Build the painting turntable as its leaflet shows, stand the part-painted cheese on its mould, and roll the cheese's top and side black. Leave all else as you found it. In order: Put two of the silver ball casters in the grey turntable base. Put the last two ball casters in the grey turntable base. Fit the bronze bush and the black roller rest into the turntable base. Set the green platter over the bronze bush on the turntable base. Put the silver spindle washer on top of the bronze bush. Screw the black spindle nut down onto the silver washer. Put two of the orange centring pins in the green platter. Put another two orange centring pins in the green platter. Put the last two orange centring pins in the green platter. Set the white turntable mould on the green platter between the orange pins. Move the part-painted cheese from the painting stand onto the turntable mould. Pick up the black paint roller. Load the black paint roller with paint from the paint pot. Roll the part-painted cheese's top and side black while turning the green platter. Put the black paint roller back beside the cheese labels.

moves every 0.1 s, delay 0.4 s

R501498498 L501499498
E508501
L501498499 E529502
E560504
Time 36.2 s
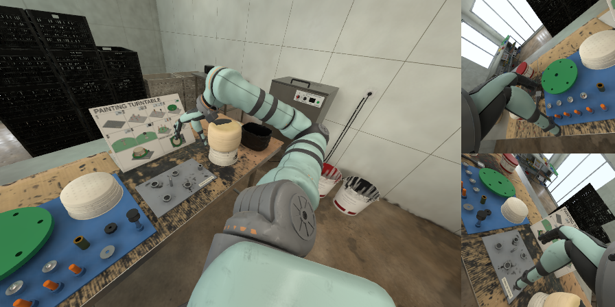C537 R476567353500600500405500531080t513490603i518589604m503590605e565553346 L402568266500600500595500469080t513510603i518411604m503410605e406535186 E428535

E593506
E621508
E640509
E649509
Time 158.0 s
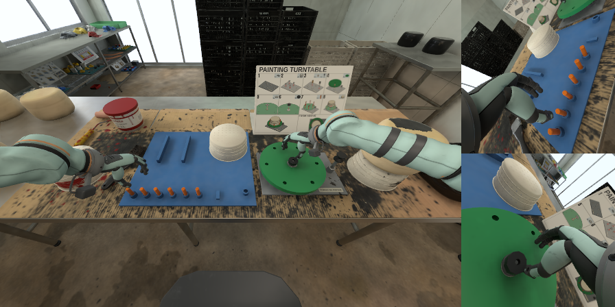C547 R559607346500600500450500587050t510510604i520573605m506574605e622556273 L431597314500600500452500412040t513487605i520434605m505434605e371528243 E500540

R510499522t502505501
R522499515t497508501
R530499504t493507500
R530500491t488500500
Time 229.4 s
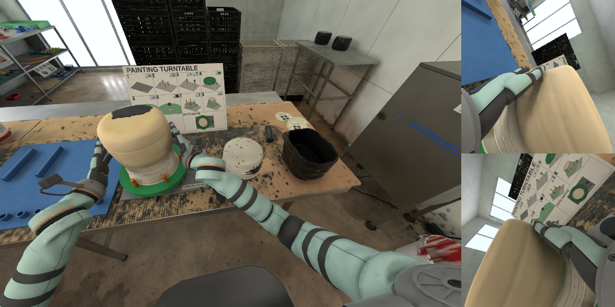C547 R449582338402480507500536593041t557573573i529622579m505631583e549615280 L426582326561480577568463436041t558427573i528377578m505368582e402616214 E489540

R516492505501500497500e517493513 L499492492504503514500
R524494507502500494500 L498494489505505520500
R534496511503499491500 L498496488506506523500
R543496514503499488500 L498497488507506524500
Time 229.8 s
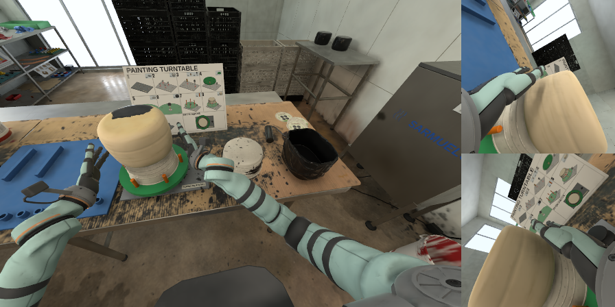C547 R455580338402481507500536593041t557573573i529622579m505631583e554615281 L423580322563482576568466435041t558427573i529377578m505368582e397612209 E489540

R552496518504499486500e557470521 L499499488506505523500
R559497520504499484500 L499501488506505523500
R562500521504499483500 L499503489506506521500
R562503521504499483500 L499505489505505519500
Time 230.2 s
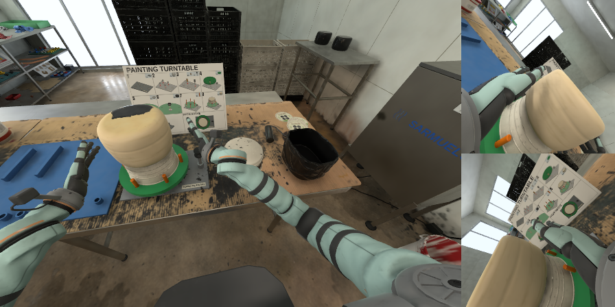C547 R464579341401490507503533594041t557573573i529622579m505631583e565611287 L423579318570495571570489430041t558427573i529377578m505368582e389605204 E489540

R561507521504499483500 L499505490505504519500
R560510521505499483500e547453493 L499505490505505519500
R559512521505499483500 L499505490505505518500
R559512521504499483500 L499505490505504518500
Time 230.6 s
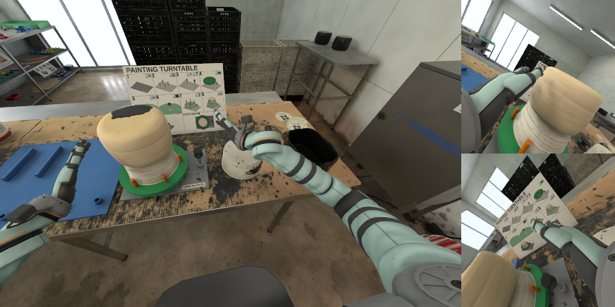C547 R492580351401516506510526596041t557573573i529622579m505631583e596592293 L421581312575516565561522424041t558427573i529377578m505368582e381592197 E489540

R559512521504499483500 L498505490505504519500
R559512521504499483500 L499505490504505519500
R559512520504499483500 L499505490504505518500
R558512520504499483500 L499506490505504518500
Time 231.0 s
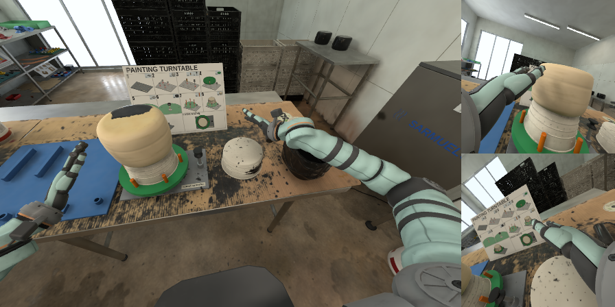C547 R518586360409540506513516598041t557573573i529622579m505631583e614572288 L421585308572532562547544423041t558427573i529377578m505368582e378585193 E489540

R558512521504499483500 L499505489505504519500
R558511521505499483500 L500504489505505519500
R559508520505500483500 L500503490505505518500
R559505520504500482500 L499502490505505518500
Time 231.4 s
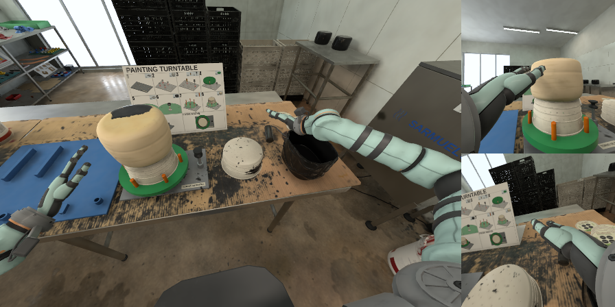C547 R545593370421561508515506599041t557573573i529622579m505631583e621561284 L420588304565547560526560424041t558427573i529377578m505368582e376579190 E489540

R558503520504499482500 L499502489504504518500
R556502520505499483500 L500502489504504518500
R548502517504500485500 L499502490505504518500
R538503513503500488500 L499503491504504516500
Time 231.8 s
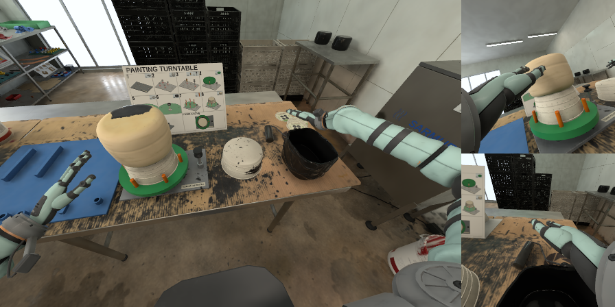C547 R571598379439578512514497599041t557573573i529622579m505631583e622559283 L419591300553560560502570429041t558427573i529377578m505368582e375573187 E489540

R526505509502500491500 L500506492503504513500
R515507505502500495500 L500508494503503510500
R507504502501500497500 L499505496
R501501500 L499500498500500501500
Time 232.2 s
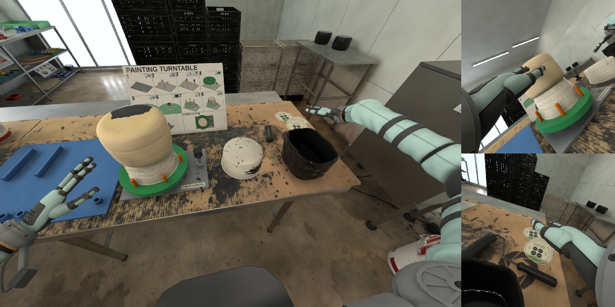C547 R593599387456588515511489599041t557573573i529622579m505631583e620560285 L418592296541567562481572433041t558427573i529377578m505368582e375568185 E489540

hold
L500499499
hold
hold
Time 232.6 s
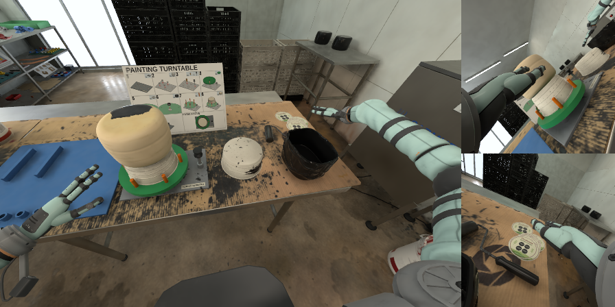C547 R601602390464592516509486599041t557573573i529622579m505631583e618562287 L418596294533571563468571437041t558427573i529377578m505368582e375567184 E489540

R500498499
R501497499
hold
R500498499
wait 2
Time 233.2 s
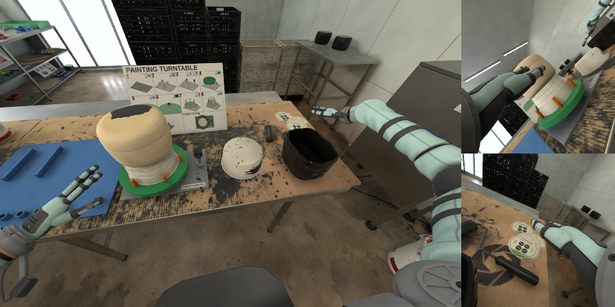C547 R601603390464592517510486599041t557573573i529622579m505631583e619562287 L418596294533571563468571437041t558427573i529377578m505368582e375567184 E489540

Rt501498501i500499501
Rt505483511i497492509m500497503
Rt496455526i493482517m499486513
Rt470431531i491475519m499468520
Rt453433520i492477514m499466516
Ri496485507
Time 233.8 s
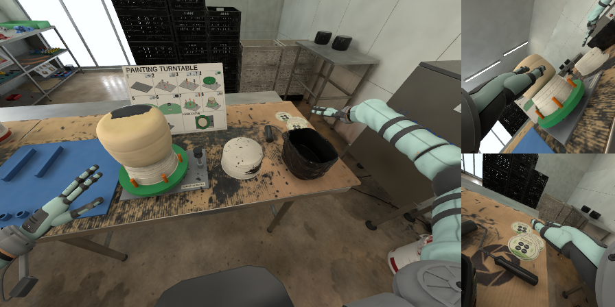C547 R601602390464592517510486599042t559570575i528619583m505630584e619562287 L418596294533571563468571437041t558427573i529377578m505368582e375567184 E489540

Rt477476498
Rt492490497m500495500
Rt496496499
Rt497498499 Lt500499499
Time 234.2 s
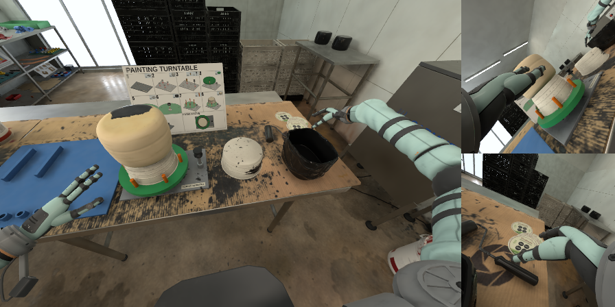C547 R601602390464592517510486599077t529505606i519592603m504598605e619562287 L418596294533571563468571437041t558427573i529377578m505368582e375567184 E489540

Ri500504499 Lt499496496i498500501m500500501
Lt497493494i496501502m500501502
Lt493489491i495502503m499503503
Lt490490493i496502502m499503503
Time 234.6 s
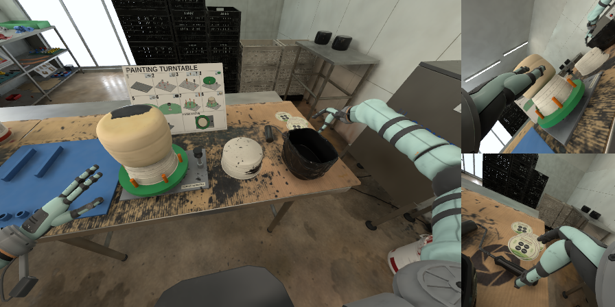C547 R601602390464592517510486599080t514490603i518585605m504590605e619562287 L418596294533571563468571437041t558427573i529377578m505368582e375567184 E489540

Lt494494496i497501501m499502502
Lt494496499
Lt497499501i498503504m500501502
Lt499506505i494519517m499516513
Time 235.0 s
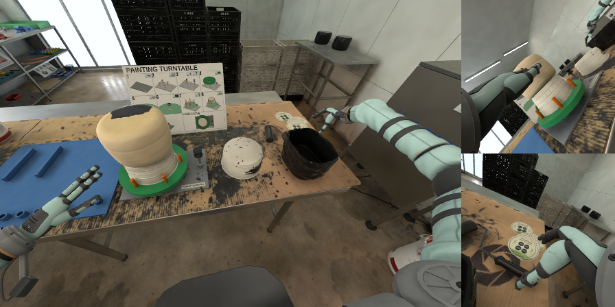C547 R601602390464592517510486599080t513489603i518588604m504590605e619562287 L418596294533571563468571437029t552417565i524379581m504371585e375567184 E489540

Lt496518510i491546526m499561518
Lt488530509i494569521m501587491
Lt477538502i497559509m502573467
Lt476534495m503536462
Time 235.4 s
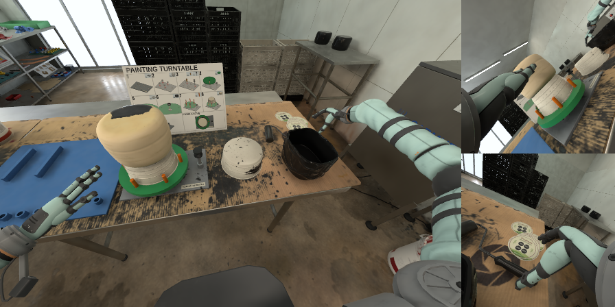C547 R601602390464592517510486599080t513489603i518588604m504590605e619562287 L418596294533571563468571437023t547414565i521384586m504374589e375567184 E489540

Lt483524496
Lt491512497i500504499m500502493
Lt495503497i500502499m500501495
Lt498501498i500502499
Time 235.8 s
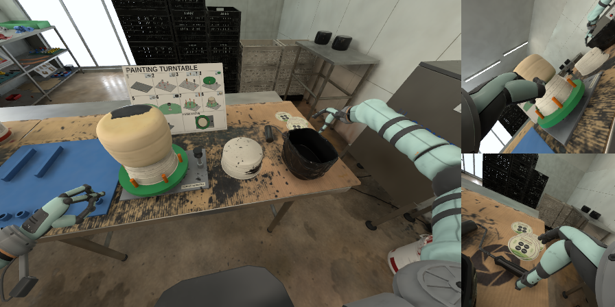C547 R601602390464592517510486599080t513489603i518588604m504590605e619562287 L418596294533571563468571437000t528450572i514454606m505462572e375567184 E489540

Lt498501498i500502499
Lt499501499i500501500
R500499499t500504501i500499500m500499500
R500512500t500512502i500493501m500493500
